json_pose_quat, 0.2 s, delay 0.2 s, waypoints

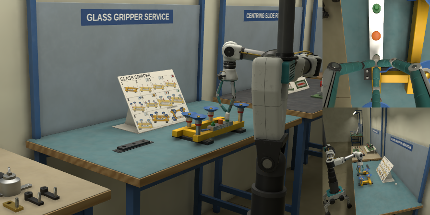R 327 -607 124, -1 0 -100, 68 -73 0, 6, tips 0 -10 200, 8 4 199, -8 5 199. Base. Camera -272 1604 618, 39 -90 -21, -92 -40 2
{"arm": {"position": [0.327, -0.607, 0.124], "rotation": [0.001, -0.931, -0.364, 0.003], "gripper": 0.006, "thumb": [0.000, -0.010, 0.200], "index": [0.008, 0.004, 0.199], "middle": [-0.008, 0.005, 0.199]}, "base": [0.000, 0.000, 0.000]}

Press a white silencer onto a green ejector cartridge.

{"arm": {"position": [0.327, -0.607, 0.114], "rotation": [0.004, -0.932, -0.364, 0.007], "gripper": 0.000, "thumb": [0.000, -0.003, 0.200], "index": [0.003, 0.001, 0.199], "middle": [-0.003, 0.002, 0.199]}}
